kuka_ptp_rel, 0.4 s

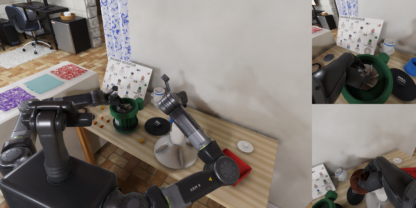R joints 93 43 -56 111 -136 86 -62, 611 -158 367, 55 56 -62, 71 -70 0, 11, tips 15 29 124, 15 65 126, 7 45 63, -10 43 56, -22 42 51. L joints 95 44 -87 95 47 -57 107, 670 165 179, 32 -50 -80, -85 -53 0, 11, tips 16 -29 124, 15 -65 125, 7 -45 62, -10 -43 56, -22 -42 51. Torso joints 190. Base. Camera -158 -365 928, 74 28 -61, 37 -93 2

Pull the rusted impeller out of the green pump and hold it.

R: PTP_REL {A1 0.01, A2 0.02, A3 0.02, A4 0.06, A5 0.01, A6 0.03, A7 0.02}
R: GRIP(0.0)
L: PTP_REL {A1 0.34, A2 -0.05, A3 0.21, A4 -0.04, A5 0.43, A6 -0.32, A7 -0.31}
L: GRIP(12.9)
L: SET_thumb({thumb_x -0.9, thumb_y 14.4, thumb_z 3.6})
L: SET_index({index_x -1.8, index_y -13.9, index_z 3.9})
